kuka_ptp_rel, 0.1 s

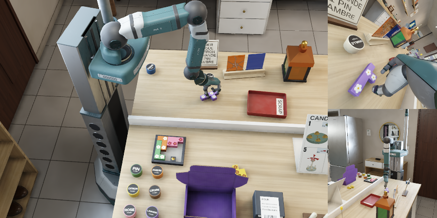R joints -27 74 114 -47 -16, 453 205 855, 13 -12 -98, 77 64 2, 27, tips 15 18 124, 15 76 125, 7 43 74. Torso joints 878. Base. Camera 648 -982 2373, -22 54 -81, 95 30 -6

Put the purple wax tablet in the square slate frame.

PTP_REL {A1 -0.12, A2 0.05, A3 -0.24, A4 0.30, A5 -0.58}
GRIP(27.1)
